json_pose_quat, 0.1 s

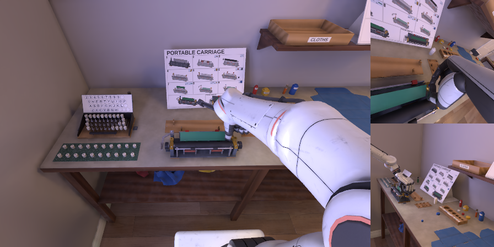R 514 -54 61, 1 0 -100, 76 -65 0, 0, tips 24 58 152, 28 73 153, 9 62 101, -14 57 90, -30 56 81. Base. Camera 20 154 629, 71 -2 -71, -2 -100 0
{"arm": {"position": [0.514, -0.054, 0.061], "rotation": [0.000, -0.908, -0.420, -0.004], "gripper": 0.000, "thumb": [0.024, 0.058, 0.152], "index": [0.028, 0.073, 0.153], "middle": [0.009, 0.062, 0.101], "ring": [-0.014, 0.057, 0.090], "little": [-0.030, 0.056, 0.081]}, "base": [0.000, 0.000, 0.000]}

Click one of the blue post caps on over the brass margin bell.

{"arm": {"position": [0.511, -0.054, 0.043], "rotation": [0.003, -0.908, -0.420, 0.002], "thumb": [0.026, 0.071, 0.147], "index": [0.029, 0.061, 0.148], "middle": [0.009, 0.062, 0.097], "ring": [-0.014, 0.057, 0.086], "little": [-0.029, 0.057, 0.078]}}
